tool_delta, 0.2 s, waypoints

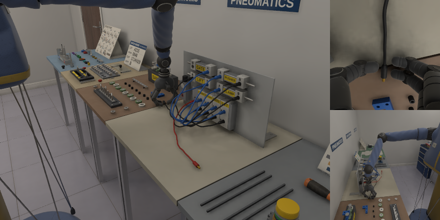R -20 636 1398, -2 100 8, -97 0 -23, 25, tips 0 -24 159, 15 23 160, -15 23 160. Base. Camera 639, -1 43 90, 100 3 0

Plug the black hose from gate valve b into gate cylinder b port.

R501500501500500500491t500504500i500496501m500496500 B500500500
